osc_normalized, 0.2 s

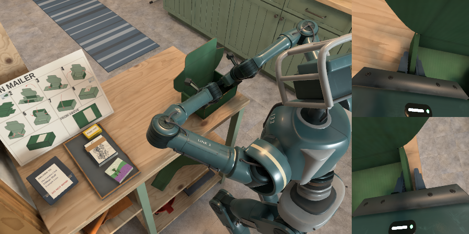R 478 -117 877, 61 -4 -79, 2 -100 6, 20. L 481 99 876, 60 0 -80, -1 -100 0, 13. Base. Camera -90 662 1761, 48 -41 -77, -67 -75 -2

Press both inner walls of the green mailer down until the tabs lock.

[0.001, 0.002, -0.057, 0.000, 0.000, 0.000, 0.64, 0.000, 0.000, 0.000, 0.000, 0.000, 0.000, 0.76, 0.000, 0.000, 0.000]
